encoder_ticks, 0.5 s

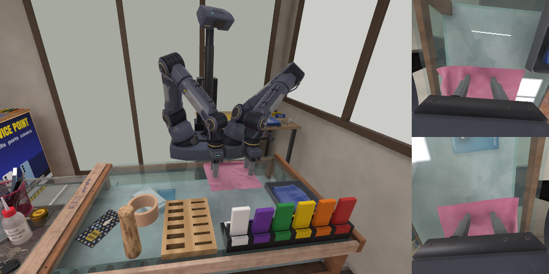R joints -29 42 0 98 -22 53 -49, 433 -9 944, 0 0 -100, -100 -6 0, 45. L joints 17 35 38 109 -48 60 -38, 425 144 943, 0 0 -100, 100 5 0, 46. Torso joints 532. Base. Camera 1122 -107 1405, -91 8 -40, 8 100 2
1713,2523,2047,3164,1797,2647,1495,45,2236,2447,2483,3291,1504,2727,1616,46,532,0,0,2048

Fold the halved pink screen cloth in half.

1715,2531,2045,3172,1794,2631,1499,45,2236,2455,2475,3298,1493,2714,1623,46,532,0,0,2048
